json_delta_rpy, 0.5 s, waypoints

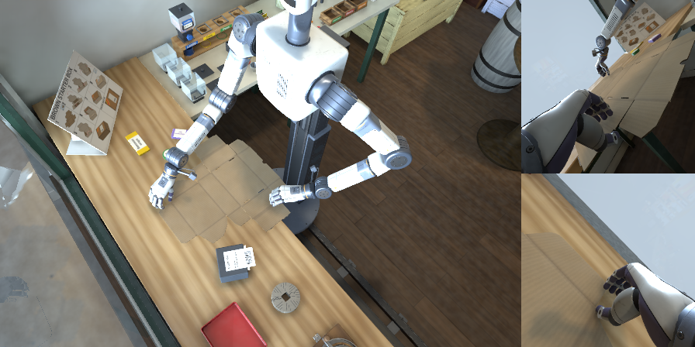R 627 -120 821, 20 6 -98, 94 28 20, 34, tips 17 21 125, 21 70 125, 4 70 125, -12 71 122, -27 72 109. L 230 169 815, 36 -28 -89, -70 55 -46, 32, tips 16 -23 125, 21 -70 126, 4 -70 125, -12 -71 122, -27 -72 109. Base. Camera 759 661 2244, -33 -39 -86, -77 63 2

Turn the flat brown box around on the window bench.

{"right": {"position": {"x": 4.5, "y": -6.0, "z": 1.5}, "rotation": {"roll": 0.0, "pitch": 0.0, "yaw": -0.5}, "grip": 0.33, "thumb": {"thumb_x": -1.6, "thumb_y": 2.8, "thumb_z": 0.2}, "index": {"index_x": 0.0, "index_y": 0.4, "index_z": 0.1}, "middle": {"middle_x": 0.0, "middle_y": -0.6, "middle_z": -0.5}, "ring": {"ring_x": 0.0, "ring_y": -0.1, "ring_z": 0.0}, "little": {"little_x": 0.0, "little_y": -0.2, "little_z": 0.0}}, "left": {"position": {"x": -4.5, "y": 5.5, "z": 3.0}, "rotation": {"roll": 0.0, "pitch": 0.0, "yaw": -0.5}, "thumb": {"thumb_x": -0.7, "thumb_y": -0.4, "thumb_z": -0.2}, "index": {"index_x": 0.0, "index_y": -0.1, "index_z": 0.0}, "middle": {"middle_x": -0.1, "middle_y": -0.5, "middle_z": 0.0}, "little": {"little_x": 0.1, "little_y": 0.1, "little_z": 0.0}}, "base": {"forward": 0.0, "left": 0.2, "turn_left": 0.0}}
